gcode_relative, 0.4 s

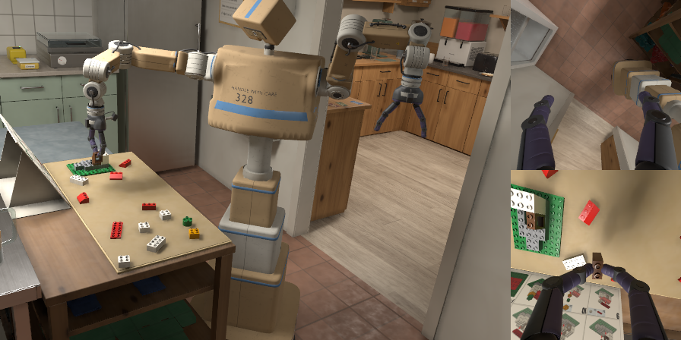R 327 -556 146, 1 0 -100, 55 84 0, 9, tips 0 -10 145, 0 15 145. L 299 499 384, 0 0 -100, 0 -100 0, 126, tips 0 75 146, 0 -74 147. Base. Camera 1877 293 831, -91 -15 -38, -20 98 9

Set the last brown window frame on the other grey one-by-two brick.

T1 G91 G1 X-2.3 Y-2.4 Z-1.6 A0.0 B0.0 C-0.8 S0.0
T2 G91 G1 X0.4 Y0.1 Z-0.2
